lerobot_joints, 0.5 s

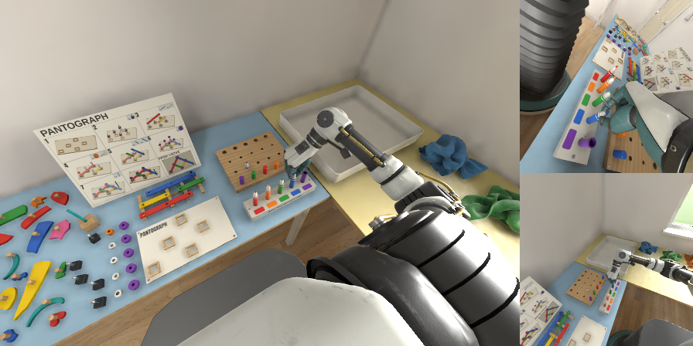R joints 3 53 105 91 -88 -69, 361 -346 113, -1 3 -100, 10 99 3, 1, tips 15 35 124, 16 57 126, 7 45 62, -10 42 56, -22 41 51. Torso joints 361. Base. Head -29 54. Camera 67 -40 702, 50 -28 -82, -48 -88 1
{"j1.pos": 3.0, "j2.pos": 53.5, "j3.pos": 105.1, "j4.pos": 91.4, "j5.pos": -87.9, "j6.pos": -68.9, "grip.pos": 1, "thumb_x.pos": 14.6, "thumb_y.pos": 35.3, "thumb_z.pos": 124.3, "index_x.pos": 15.9, "index_y.pos": 57.5, "index_z.pos": 125.7, "middle_x.pos": 6.8, "middle_y.pos": 44.9, "middle_z.pos": 62.5, "ring_x.pos": -10.1, "ring_y.pos": 42.3, "ring_z.pos": 56.1, "little_x.pos": -21.6, "little_y.pos": 41.4, "little_z.pos": 51.1, "t1.pos": 361.1, "forward.pos": 0.0, "left.pos": 0.0, "turn_left.pos": 0.0, "pan.pos": -28.8, "tilt.pos": 53.5}

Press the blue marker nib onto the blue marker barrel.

{"j1.pos": 2.8, "j2.pos": 54.9, "j3.pos": 106.0, "j4.pos": 92.7, "j5.pos": -87.3, "j6.pos": -68.1, "grip.pos": 7, "thumb_x.pos": 14.4, "thumb_y.pos": 30.6, "thumb_z.pos": 124.4, "index_x.pos": 15.2, "index_y.pos": 62.1, "index_z.pos": 125.8, "middle_x.pos": 6.7, "middle_y.pos": 45.0, "middle_z.pos": 63.1, "ring_x.pos": -10.2, "ring_y.pos": 42.6, "ring_z.pos": 55.7, "little_x.pos": -21.2, "little_y.pos": 41.4, "little_z.pos": 51.1, "t1.pos": 361.1, "forward.pos": 0.0, "left.pos": 0.0, "turn_left.pos": 0.0, "pan.pos": -28.8, "tilt.pos": 53.4}
